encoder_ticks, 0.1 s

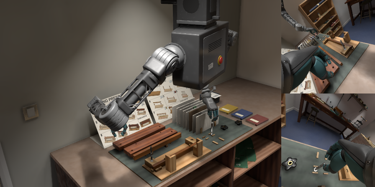R joints 29 82 -104 125 77 -43 -109, 44 -301 135, 0 0 -100, -81 59 0, 23, tips 16 28 124, 24 66 125, 7 65 126, -10 40 66. L joints 22 53 -47 99 90 -82 -97, 362 245 203, 0 0 -100, 59 81 0, 27, tips 15 -25 125, 24 -67 125, 6 -68 125, -10 -40 66. Torso joints 756. Base. Camera -661 1316 1059, 57 -72 -39, -80 -60 -6
2377,2984,869,3470,2925,1555,802,23,16,28,124,24,66,125,7,65,126,-10,40,66,2302,2654,1515,3179,3074,1114,942,27,15,-25,125,24,-67,125,6,-68,125,-10,-40,66,756,0,0,2048

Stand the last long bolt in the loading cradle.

2374,2961,870,3446,2927,1558,798,23,15,28,124,24,66,125,7,65,126,-10,40,66,2303,2655,1516,3179,3075,1114,942,27,15,-26,125,24,-67,125,6,-68,125,-10,-40,67,756,0,0,2048
